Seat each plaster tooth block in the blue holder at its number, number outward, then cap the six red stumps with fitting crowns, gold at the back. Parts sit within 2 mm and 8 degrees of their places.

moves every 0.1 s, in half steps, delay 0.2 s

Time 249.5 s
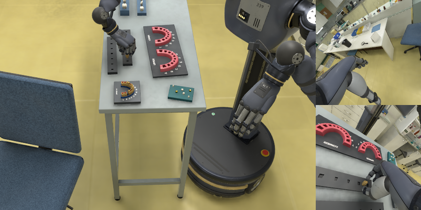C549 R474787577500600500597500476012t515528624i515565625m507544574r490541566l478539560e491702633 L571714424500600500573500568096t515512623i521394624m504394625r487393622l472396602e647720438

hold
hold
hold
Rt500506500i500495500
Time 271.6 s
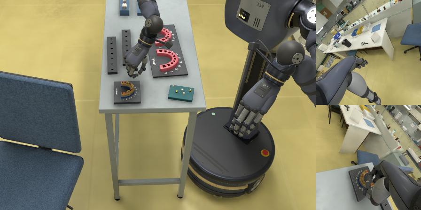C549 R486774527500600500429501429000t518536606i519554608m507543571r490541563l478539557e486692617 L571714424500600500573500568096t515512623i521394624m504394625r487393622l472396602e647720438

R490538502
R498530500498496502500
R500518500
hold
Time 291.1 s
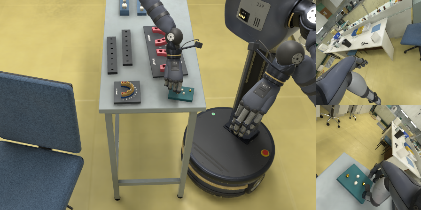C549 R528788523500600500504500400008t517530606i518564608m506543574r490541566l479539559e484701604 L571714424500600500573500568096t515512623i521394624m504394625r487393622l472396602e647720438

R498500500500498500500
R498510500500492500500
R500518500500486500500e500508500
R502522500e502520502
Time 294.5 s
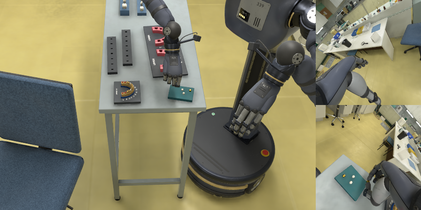C549 R526778524500600505509505400000t517535606i519556608m506543571r490541563l479540557e484693606 L571714424500600500573500568096t515512623i521394624m504394625r487393622l472396602e647720438

R395450512510504500500
R384472515506504499500e509506544
R382492516
R388510517498502500500
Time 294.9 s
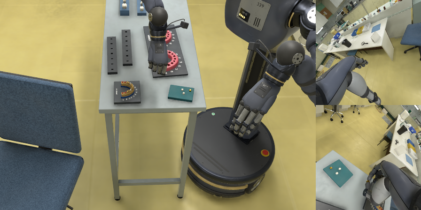C549 R509763526499599513506513401000t518535606i519556608m506543571r490541563l479540557e487683615 L571714424500600500573500568096t515512623i521394624m504394625r487393622l472396602e647720438

R397520514494504501500
R411534515492504501500
R427544513490504500500
R446552510488504500500
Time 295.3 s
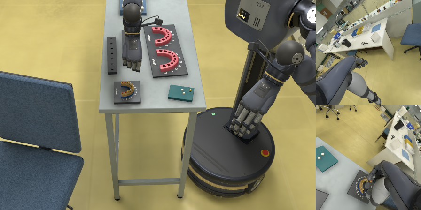C549 R484764529500599512504512401000t518535606i519556608m506543571r490541563l479540557e488688622 L571714424500600500573500568096t515512623i521394624m504394625r487393622l472396602e647720438

R463556506488504502500
R479554505490504502500e498524500
R489548504492502501500e499518496
R496540501
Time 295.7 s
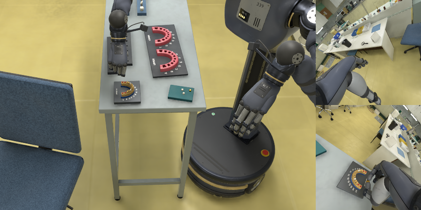C549 R471776531500600503500503400000t518535606i519556608m506543571r490541563l479540557e488696623 L571714424500600500573500568096t515512623i521394624m504394625r487393622l472396602e647720438

R498530500498502500500
R502518500
hold
hold
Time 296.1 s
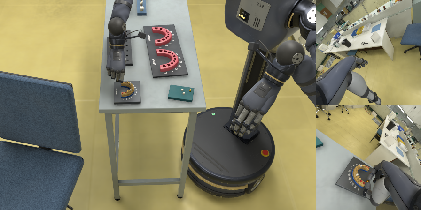C549 R470783531500600500499500400000t518535606i519556608m506543571r490541563l479540557e487698622 L571714424500600500573500568096t515512623i521394624m504394625r487393622l472396602e647720438

R500498500
hold
hold
R500504498
R498510498
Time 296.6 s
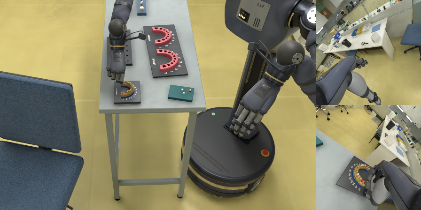C549 R470784531500600500499500400000t518535606i519556608m506543571r490541563l479540557e487698622 L571714424500600500573500568096t515512623i521394624m504394625r487393622l472396602e647720438

R498512498
R500510500
hold
hold
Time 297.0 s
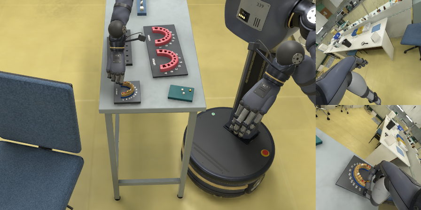C549 R470786531500600500499500400000t518535606i519556608m506543571r490541563l479540557e487699621 L571714424500600500573500568096t515512623i521394624m504394625r487393622l472396602e647720438

hold
R500504500
R500506500
R500508500
R500506500
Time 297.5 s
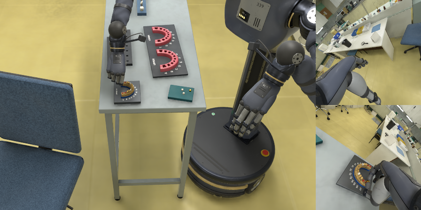C549 R470787531500600500499500400000t518535606i519556608m506543571r490541563l479540557e487700621 L571714424500600500573500568096t515512623i521394624m504394625r487393622l472396602e647720438

Rt499500500i500498499
hold
hold
hold
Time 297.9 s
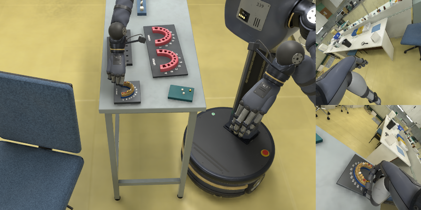C549 R470788531500600500499500400000t518535606i519556608m506543571r490541563l479540557e487700621 L571714424500600500573500568096t515512623i521394624m504394625r487393622l472396602e647720438

hold
Ri500499500
Rt500499500i500501500
Rt500497501i500503500
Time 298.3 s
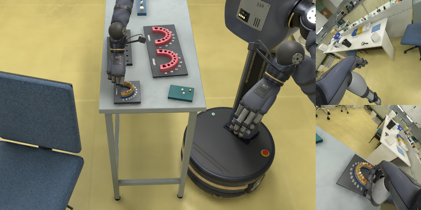C549 R470788531500600500499500400000t517535606i519556608m506543571r490541563l479540557e487700621 L571714424500600500573500568096t515512623i521394624m504394625r487393622l472396602e647720438

Rt500496501i499504500
Rt500497500i499505500
Rt500500499m500500502r500500502l500500501
Rl500500502
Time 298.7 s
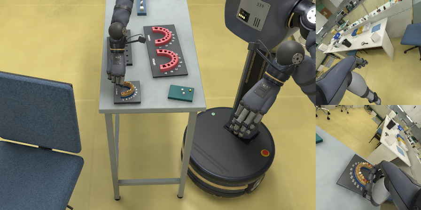C549 R470788531500600500499500400004t517532607i518558608m506543571r490541563l479540557e487700621 L571714424500600500573500568096t515512623i521394624m504394625r487393622l472396602e647720438

Rt501501500m500500502r500500502
Rm500500502r500500502
Rl500499501
hold
hold
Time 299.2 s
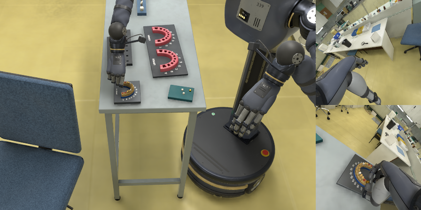C549 R470788531500600500499500400006t518532606i518562608m506543574r490541566l479539559e487700621 L571714424500600500573500568096t515512623i521394624m504394625r487393622l472396602e647720438

R500488500t500498500i500502499
R500472500
R502456498502508500500
R506444499504516501500e502460510 Le500498500
R512432498508520499500e503450507
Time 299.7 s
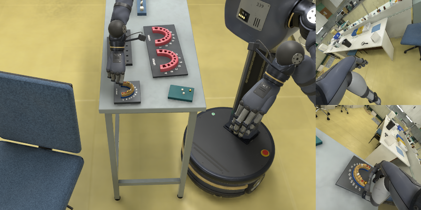C549 R470783531500600501497501400009t518530606i518564607m506543574r490541566l478539560e487698622 L571714424500600500573500568096t515512623i521394624m504394625r487393622l472396602e647720438

R523424495514524498500e503450505
R543420495519526497500
R566422492523526495500
R588438491523526493500
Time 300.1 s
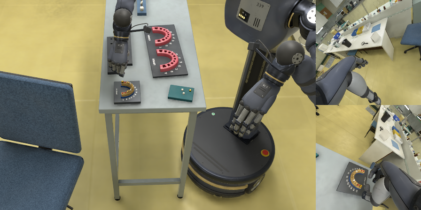C549 R474769531501600508482508402009t518530606i518564607m506543574r490541566l478539560e488690623 L571714424500600500573500568096t515512623i521394624m504394625r487393622l472396602e647720438

R605456490521526493500
R615476489517526493500e494464446
R617492490515526494500e494464434
R617508492509526495500
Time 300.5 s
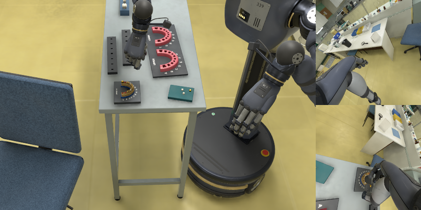C549 R494757529508597522465524410009t518530606i518564607m506543574r490541566l478539560e488681619 L571714424500600500573500568096t515512623i521394624m504394625r487393622l472396602e647720438

R612522493502526498500
R600538495496526501500
R585552499489526506500
R567562500486526510500
